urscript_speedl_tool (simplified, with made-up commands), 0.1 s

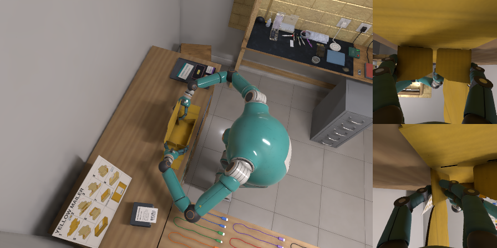R -8 1465 837, -43 56 -71, 86 1 -51, 15, tips 0 -11 145, 12 16 146, -12 27 146. L -10 1471 628, 27 52 81, -95 0 32, 126, tips 0 76 145, 12 -77 145, -12 -76 144. Base. Camera 1510, 3 88 47, 100 -4 0

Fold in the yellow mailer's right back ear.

right: speedl(in_tool([0.000, 0.000, 0.000, 0.00, 0.00, 0.00]), a=5)
right: rq_move(245)
right: set_thumb([0.000, 0.067, -0.028])
right: set_index([0.000, -0.064, -0.019])
right: set_middle([0.000, -0.065, -0.009])
left: speedl(in_tool([0.000, 0.000, 0.000, 0.00, 0.00, 0.00]), a=5)
left: rq_move(9)
left: set_thumb([0.000, 0.000, 0.000])
left: set_index([0.000, 0.000, 0.000])
left: set_middle([0.000, 0.000, 0.000])
set_base([0.000, 0.000, 0.00])
